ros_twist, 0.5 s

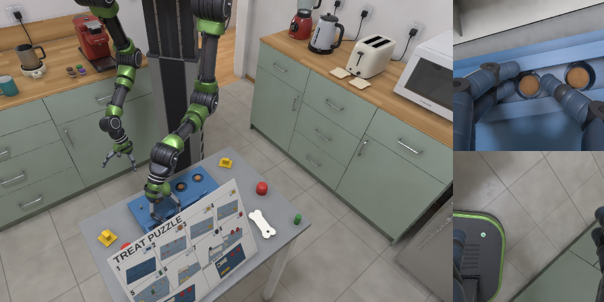R 278 -205 720, 32 -22 -92, 21 -93 29, 126, tips 0 -75 146, 12 74 147, -12 74 147. L 616 178 900, 37 44 -82, 53 -82 -20, 23, tips 0 21 145, 12 -17 145, -12 -22 147. Base. Camera 1149 434 1826, -70 -9 -71, -16 99 4

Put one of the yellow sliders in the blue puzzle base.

right_twist: {linear: {x: 0.000, y: 0.000, z: 0.000}, angular: {x: 0.00, y: 0.00, z: 0.00}}
right_gripper: {position: 0.126}
right_thumb: {thumb_x: 0.000, thumb_y: 0.000, thumb_z: 0.000}
right_index: {index_x: 0.000, index_y: 0.000, index_z: 0.000}
right_middle: {middle_x: 0.000, middle_y: 0.000, middle_z: 0.000}
left_twist: {linear: {x: 0.022, y: -0.044, z: 0.046}, angular: {x: 0.01, y: -0.04, z: -0.28}}
left_gripper: {position: 0.040}
left_thumb: {thumb_x: 0.000, thumb_y: 0.014, thumb_z: 0.001}
left_index: {index_x: 0.000, index_y: -0.020, index_z: 0.002}
left_middle: {middle_x: 0.000, middle_y: -0.015, middle_z: 0.000}
cmd_vel: {linear: {x: 0.000, y: 0.000}, angular: {z: 0.000}}
